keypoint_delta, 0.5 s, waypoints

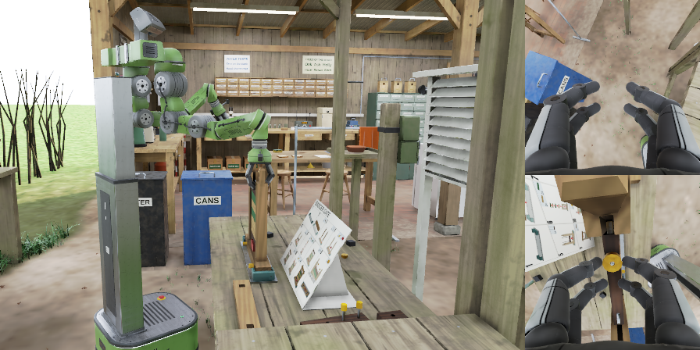R -9 334 1620, 0 100 0, -100 0 -7, 27, tips 18 -22 147, 18 21 147, -18 16 145, -18 -15 145. L -230 156 2643, 37 82 44, 48 23 -85, 37, tips 18 27 147, 18 -26 146, -18 -26 146, -18 26 146. Base. Camera 1364, 0 18 98, 100 -1 0

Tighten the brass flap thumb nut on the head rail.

R488501494487499537513499464t500498500i500503500m500508501r500492501 L500500500498499503502501496t500499500i500501500m500501500r500500500 B500500500
